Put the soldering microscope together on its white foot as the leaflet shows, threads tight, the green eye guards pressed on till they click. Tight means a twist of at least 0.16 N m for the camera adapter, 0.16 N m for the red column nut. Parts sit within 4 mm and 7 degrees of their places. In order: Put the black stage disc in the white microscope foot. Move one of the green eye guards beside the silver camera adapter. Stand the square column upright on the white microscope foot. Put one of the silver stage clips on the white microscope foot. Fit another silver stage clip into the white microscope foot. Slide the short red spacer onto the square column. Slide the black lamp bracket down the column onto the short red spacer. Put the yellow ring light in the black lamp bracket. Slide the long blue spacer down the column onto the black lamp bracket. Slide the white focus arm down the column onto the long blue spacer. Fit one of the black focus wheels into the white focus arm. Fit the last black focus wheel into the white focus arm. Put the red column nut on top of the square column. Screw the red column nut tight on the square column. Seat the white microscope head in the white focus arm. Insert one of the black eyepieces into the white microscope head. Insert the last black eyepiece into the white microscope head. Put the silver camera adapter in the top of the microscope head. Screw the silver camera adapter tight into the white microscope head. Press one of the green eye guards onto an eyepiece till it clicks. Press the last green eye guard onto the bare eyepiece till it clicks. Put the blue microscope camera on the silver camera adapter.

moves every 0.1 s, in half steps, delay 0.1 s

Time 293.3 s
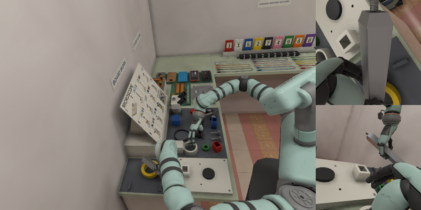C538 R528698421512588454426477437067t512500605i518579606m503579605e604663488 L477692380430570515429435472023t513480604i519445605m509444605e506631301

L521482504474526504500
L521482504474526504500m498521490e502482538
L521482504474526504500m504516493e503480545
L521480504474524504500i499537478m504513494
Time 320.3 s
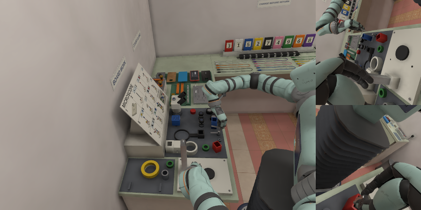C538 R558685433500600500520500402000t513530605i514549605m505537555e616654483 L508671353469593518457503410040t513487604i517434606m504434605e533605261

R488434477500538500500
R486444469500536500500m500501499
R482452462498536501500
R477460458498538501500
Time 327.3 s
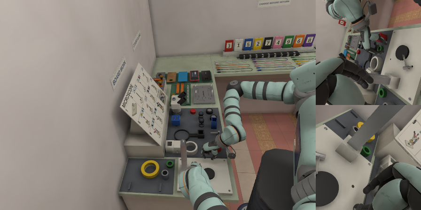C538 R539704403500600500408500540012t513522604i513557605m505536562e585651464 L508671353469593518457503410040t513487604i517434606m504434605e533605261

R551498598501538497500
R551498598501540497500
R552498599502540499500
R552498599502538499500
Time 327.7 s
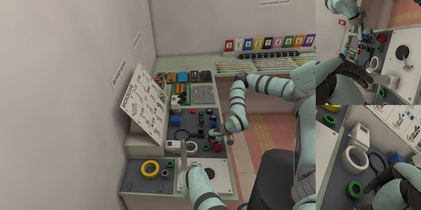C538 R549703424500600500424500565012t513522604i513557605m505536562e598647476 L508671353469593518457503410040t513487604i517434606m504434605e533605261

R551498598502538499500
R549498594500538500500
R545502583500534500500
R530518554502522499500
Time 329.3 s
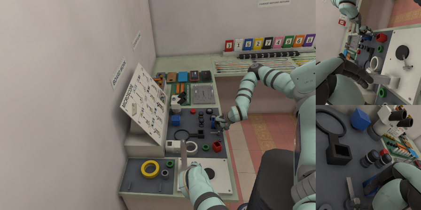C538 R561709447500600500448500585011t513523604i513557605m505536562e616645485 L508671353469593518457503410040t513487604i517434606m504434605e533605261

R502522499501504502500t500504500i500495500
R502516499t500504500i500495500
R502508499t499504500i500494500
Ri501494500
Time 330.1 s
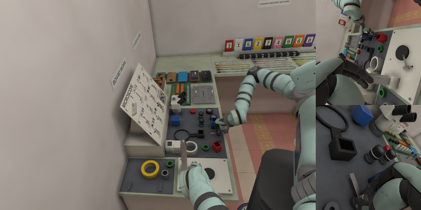C538 R561714447500600500449499586002t513528604i513549605m505537562e616649484 L508671353469593518457503410040t513487604i517434606m504434605e533605261

R502492499t500503499i500495499
R501468497500498500500m500500497
R499444494500492500500i501496499
R493448484500480500500m500500498
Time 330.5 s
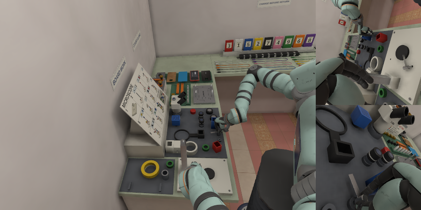C538 R561708447500600500447500585002t513528604i513549605m505537558e616645485 L508671353469593518457503410040t513487604i517434606m504434605e533605261

R485466474500468500500
R481478472500464500500
R481480472500462500500
R481478472500462500500
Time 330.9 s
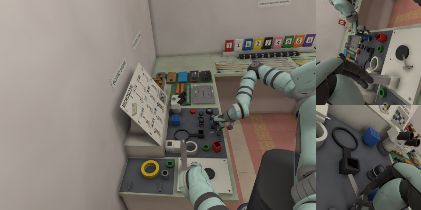C538 R557702441500600500427500568002t513528604i514549606m505537557e616643485 L508671353469593518457503410040t513487604i517434606m504434605e533605261

R483478471500464500500
R482478469500464500500
R482478469498462501500
R481480472498462501500
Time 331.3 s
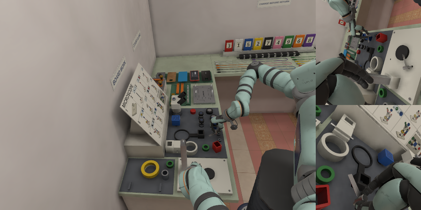C538 R552698434500600501411500545002t513528604i514549606m505537557e615641485 L508671353469593518457503410040t513487604i517434606m504434605e533605261

R482480474500462500500
R483482471500462500500
R483484471498464501500e491488496
R481486472498464501500e491492496
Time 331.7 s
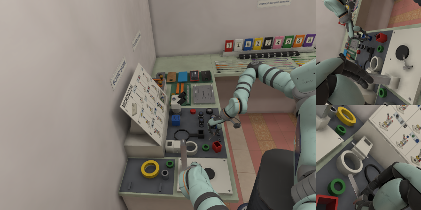C538 R548695428500600500402500518002t513528604i514549606m505537557e614640484 L508671353469593518457503410040t513487604i517434606m504434605e533605261

R481488472500462500500t501504499
R483492471500462500500
R483496471500462500500
R483498471498462501500
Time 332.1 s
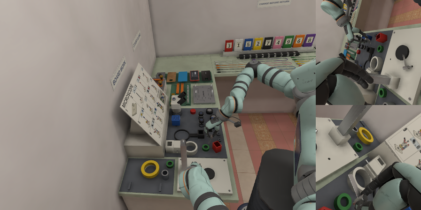C538 R543693422500600501401501489002t513528604i514549606m505537557e611640483 L508671353469593518457503410040t513487604i517434606m504434605e533605261

R481498472498464501500
R481502472500464500500
R482506469500462500500
R482508469500462500500
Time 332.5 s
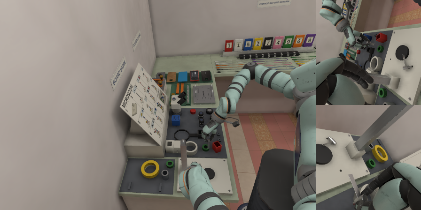C538 R538694415500600500408501462002t513528604i514549606m505537557e606641481 L508671353469593518457503410040t513487604i517434606m504434605e533605261

R481510472498462501500
R483512471498464501500
R483512471501464502500
R480510470501462502500
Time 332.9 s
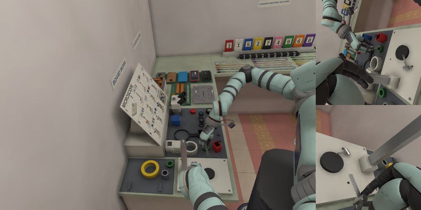C538 R534698409500600500422500437002t513528604i514549606m505537557e600643478 L508671353469593518457503410040t513487604i517434606m504434605e533605261

R480512470500462500500
R483512471500462500500
R483512471500462500500t502505499
R484512473498464501500t502506498i500495498m500500499
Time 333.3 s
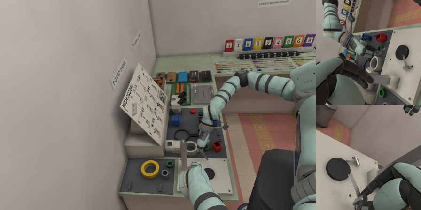C538 R529700403501600500440501420002t513528604i514549606m505537557e594645474 L508671353469593518457503410040t513487604i517434606m504434605e533605261

R485514474499468503500i501494498m500500498
R490522483501478502500t501507498i501493498
R496530493t500507498i501492498m500500498
R502520499500498500500m500500498
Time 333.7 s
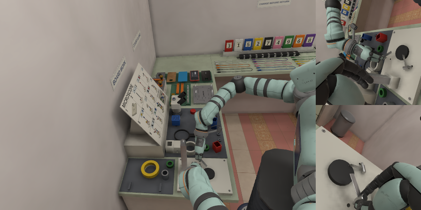C538 R526706398500600500458500409001t514528604i513549606m505537556e588651467 L508671353469593518457503410040t513487604i517434606m504434605e533605261

Rt500505499i501495498m500501498
R503498501t500503499i501497498m500501500
R503498501501500502500m500500502
Ri500497499
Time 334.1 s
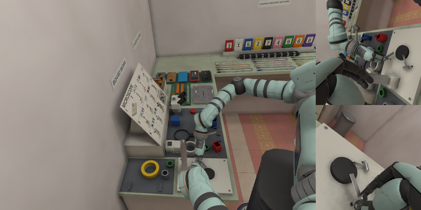C538 R526707398500600500458500409003t514528604i514549605m506538555e588652467 L508671353469593518457503410040t513487604i517434606m504434605e533605261

hold
hold
hold
R504496502
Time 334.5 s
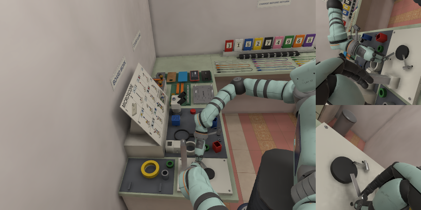C538 R526707398500600501458500409002t514528604i513549605m506537556e588652467 L508671353469593518457503410040t513487604i517434606m504434605e533605261

hold
hold
hold
R501498502495502499500
R501500502492506498500
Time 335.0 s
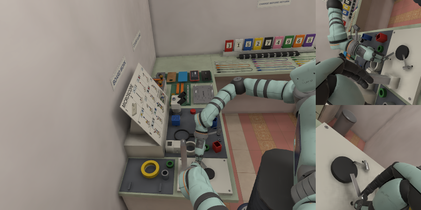C538 R526707398500600500458500409002t514528604i513549605m506537556e589652467 L508671353469593518457503410040t513487604i517434606m504434605e533605261

R501502502492506498500
R500502500493506497500
R500502500
R503502501
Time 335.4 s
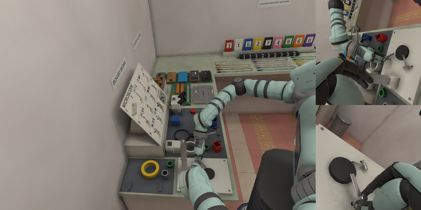C538 R526708398502600494454496411002t514528604i513549605m506537556e590654468 L508671353469593518457503410040t513487604i517434606m504434605e533605261

Rt499503499i501495499m500500501
R503498501
hold
hold
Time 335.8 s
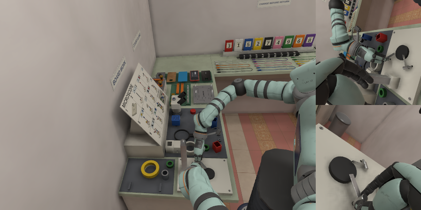C538 R526709398502600494454496411002t513528604i514549606m506537557e590654468 L508671353469593518457503410040t513487604i517434606m504434605e533605261

R502496499498504501500
R503496498498506501500
hold
R503498501500502500500
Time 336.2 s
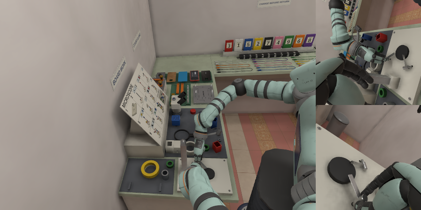C538 R526709398502600494452495413002t513528604i514548606m506537557e590654468 L508671353469593518457503410040t513487604i517434606m504434605e533605261

R503500501
R503502501
R503504501
R503504501
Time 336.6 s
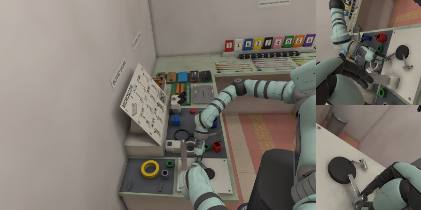C538 R526710398502600494451495413002t513528604i514548606m506537557e590655468 L508671353469593518457503410040t513487604i517434606m504434605e533605261

R502504499
R502504499
R503504501
R503502501
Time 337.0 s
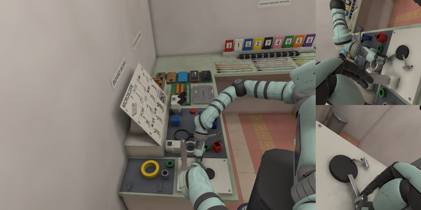C538 R526711398502600494451495413002t513528604i514548606m506537557e590656467 L508671353469593518457503410040t513487604i517434606m504434605e533605261

R503500501
hold
hold
R503496501i500497499
R503494501t500501500i500499500
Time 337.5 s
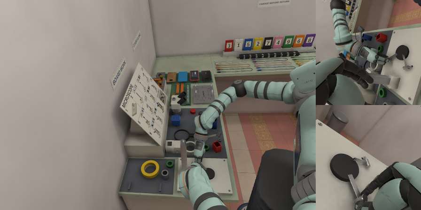C538 R526712398502600494451495413002t513528604i514548606m506537557e590656467 L508671353469593518457503410040t513487604i517434606m504434605e533605261

Rt500499500i500501500
Rt500498500i500501500
Rt500498500i500502500
R503492501t500497500i500503500
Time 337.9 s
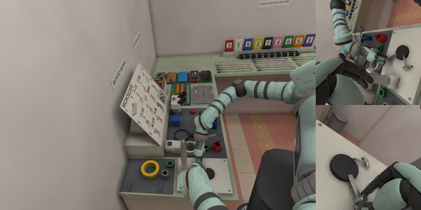C538 R526711398502600494451495413005t513526604i513550606m506537557e590656468 L508671353469593518457503410040t513487604i517434606m504434605e533605261

R501470502t500495500i500506500m500500501
R501446502497504499500t500497500i499506499m500499503
R502442499492514498500
R500454496485524495500i499502500m500499503
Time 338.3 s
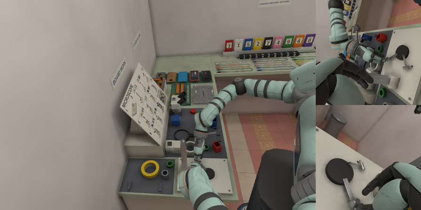C538 R526704398502600492448494414011t513522604i513555605m506536559e591651470 L508671353469593518457503410040t513487604i517434606m504434605e533605261

R497470488483528494500m500500502
R497486479483530494500e501494502
R495498473483530494500m500501501e495502496
R492504467483530494500m500501501
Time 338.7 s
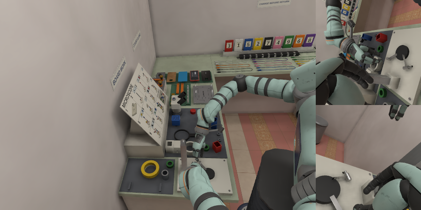C538 R524699394503598479431487429012t513522604i512557606m506536561e591650470 L508671353469593518457503410040t513487604i517434606m504434605e533605261

R494508466483530494500
R494508466484530496500
R496508465484530496500
R496508465484530496500
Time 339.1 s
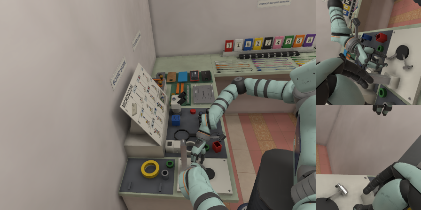C538 R522701387501594466416483448012t513522604i512557606m506537562e590656467 L508671353469593518457503410040t513487604i517434606m504434605e533605261

R494510466484528496500
R494512471485524495500
R499522482491516496500
R501530495496508500500
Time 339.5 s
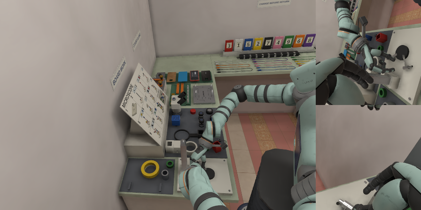C538 R520704379498590456407482467012t513522604i512557606m506537562e591666463 L508671353469593518457503410040t513487604i517434606m504434605e533605261

R503520501
hold
R503498501
hold
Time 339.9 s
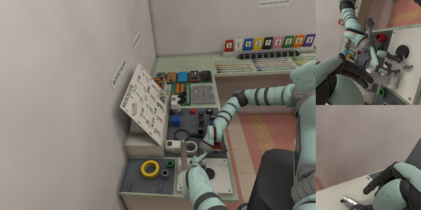C538 R520708379496589455407481469012t513522604i512557606m506537562e592669462 L508671353469593518457503410040t513487604i517434606m504434605e533605261

R502498499
R502508496498498501500
R501518495497496499500
R501518495497496499500
R501514497 L503496501
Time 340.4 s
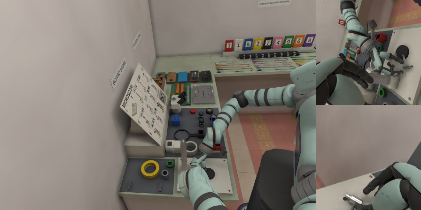C538 R520712378498589454407481468012t513522604i512557606m506537562e591670461 L508671353469593518457503410040t513487604i517434606m504434605e533605261

R502508499
hold
Rt499499501
hold
Rt499500501i500496500
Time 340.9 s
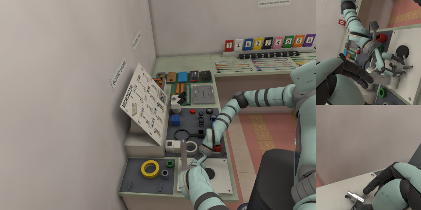C538 R520713378498588453407481468011t513523604i512557606m506537562e591670461 L508671353469593518457503410040t513487604i517434606m504434605e533605261

Rt499504500i500494500
hold
Rt499505500i501494500
Rt499504500i501494500
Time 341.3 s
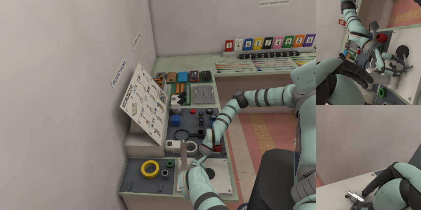C538 R520713378498588453407481468004t514527604i513551606m506537562e591670461 L508671353469593518457503410040t513487604i517434606m504434605e533605261

Rt499504500i501494500
Rt499500500
Rt499504499i501494498
Rt500508497i502490496m500500497
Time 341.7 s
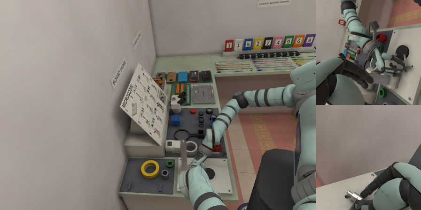C538 R520713378498588453407481468002t514528605i514548606m506537562e591670461 L508671353469593518457503410040t513487604i517434606m504434605e533605261

Rt500510497
Rt500511497i502489496
Rm500500497
Ri501489496
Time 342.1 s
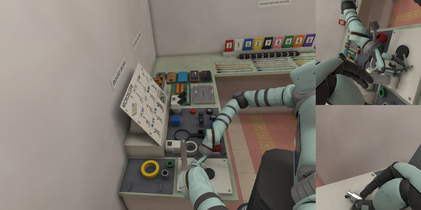C538 R520713378498588453407480468000t514529604i515547606m506537558e591671461 L508671353469593518457503410040t513487604i517434606m504434605e533605261

hold
Rm500500497
hold
hold
Rm500500498
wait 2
R503472501501498502500
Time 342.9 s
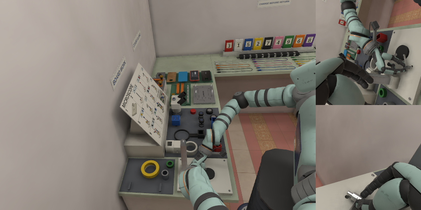C538 R520713378498588453407480468000t514529605i514547606m506537554e591671461 L508671353469593518457503410040t513487604i517434606m504434605e533605261

R504448500505496504500
R505456497514494512500t499503499i500496499
R508478493523492519500t500504499i501496499
R508490490527490521500t499499501i500502501m499499509
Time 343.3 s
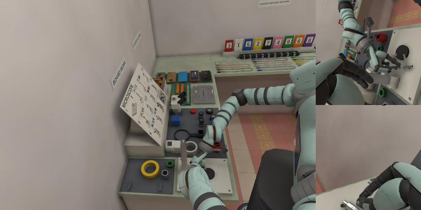C538 R520706377493591460410477463000t513533604i514542605m506537553e590667462 L508671353469593518457503410040t513487604i517434606m504434605e533605261

R508492490527488521500t499502501i500500501
R508494493527488521500t500503500
R508496493527488521500t500503500i500499500
R509496492527488521500t501506498i501494498m500501500
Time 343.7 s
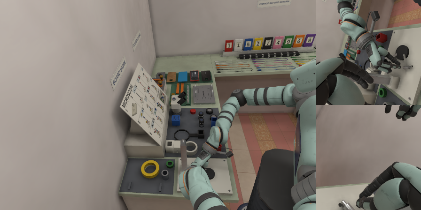C538 R521705376481596478418472450000t513534605i514544606m505536562e588666460 L508671353469593518457503410040t513487604i517434606m504434605e533605261

R506496494520492518500t501509497i502490496m501500498
R503496498t500505498i500495498m501500497
Rt500504499
Ri500496499m500500498
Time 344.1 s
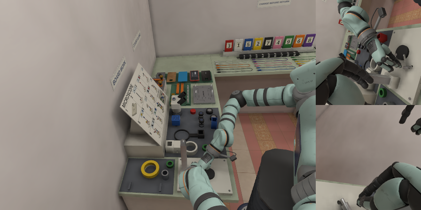C538 R521705375472595488423470443000t513534604i514543605m506536560e587667459 L508671353469593518457503410040t513487604i517434606m504434605e533605261

R501500502501506495500t500501499i500499499
R499502503503514489500t500494500i499506501m500500501
R498504501504520484500t500489500i499512500m500500503
R498506501506524478500t500489500i499514500
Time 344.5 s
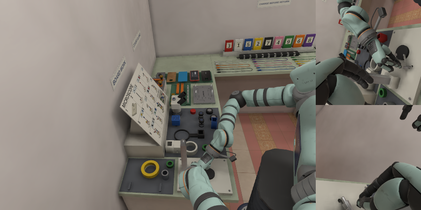C538 R521706376477597491418476448000t512531604i514544606m506536559e585667456 L508671353469593518457503410040t513487604i517434606m504434605e533605261

R498506504505526476500t500493500i499510499
R498506504506526478500m500500501
R498506504507524480500
R498506504504518484500
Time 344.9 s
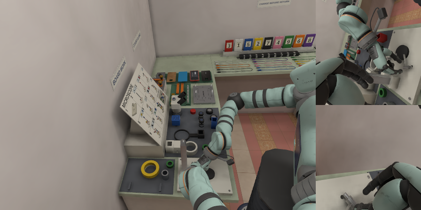C538 R521708377493600498407493464010t512523604i513556605m506536562e580665451 L508671353469593518457503410040t513487604i517434606m504434605e533605261

R499514503503512489500
R501522502
R503518501
R504510502
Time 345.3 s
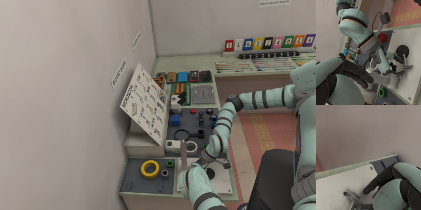C538 R520712377500600500404500471011t512523605i513556605m506536562e579666449 L508671353469593518457503410040t513487604i517434606m504434605e533605261

R503506501
R503504501
hold
hold
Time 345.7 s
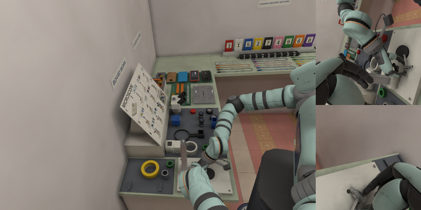C538 R520713377500600500404500471011t512523604i513556605m506536562e580667449 L508671353469593518457503410040t513487604i517434606m504434605e533605261

Rt500502500i500499500
Rt500505500i500495500
hold
Rt501505500i501495500
Rt501505500i501494500
Rt500505500i501494500
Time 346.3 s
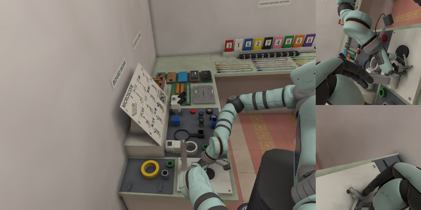C538 R520713377499600500404500471005t513527605i513553606m506536562e580667449 L508671353469593518457503410040t513487604i517434606m504434605e533605261

Rt500505500i501493500
Rt500502500
Rt500504498i501492497m500500499
Rt501506497i502490496m500500497
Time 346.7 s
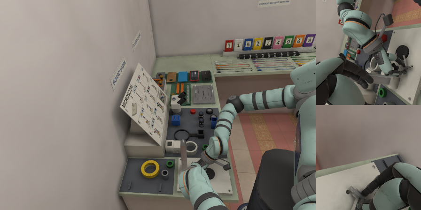C538 R520713377499600500404499471001t513530605i513551607m506536562e580667449 L508671353469593518457503410040t513487604i517434606m504434605e533605261

Rt501507497
Rt501509497i502490497m500500497
Rm500500497
Rt500509498
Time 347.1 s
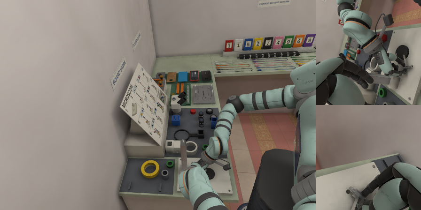C538 R520713377499600500404499471000t513530604i514550606m506536559e580667449 L508671353469593518457503410040t513487604i517434606m504434605e533605261

hold
Rt501508498m500500497
hold
hold
